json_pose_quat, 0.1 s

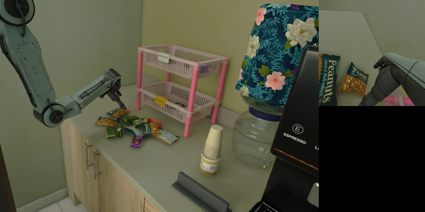R 626 55 79, 47 -16 -87, 33 94 0, 82, tips 19 -13 147, 19 125 148, 8 53 89, -14 48 79. Base. Camera -292 -818 632, 77 49 -40, 56 -82 8
{"arm": {"position": [0.626, 0.055, 0.079], "rotation": [0.255, 0.161, 0.953, -0.042], "gripper": 0.082, "thumb": [0.019, -0.013, 0.147], "index": [0.019, 0.125, 0.148], "middle": [0.008, 0.053, 0.089], "ring": [-0.014, 0.048, 0.079]}, "base": [0.000, 0.000, 0.000]}

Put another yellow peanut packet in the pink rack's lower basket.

{"arm": {"position": [0.626, 0.054, 0.068], "rotation": [0.255, 0.145, 0.955, -0.037], "gripper": 0.078, "thumb": [0.019, -0.007, 0.148], "index": [0.019, 0.123, 0.148]}}
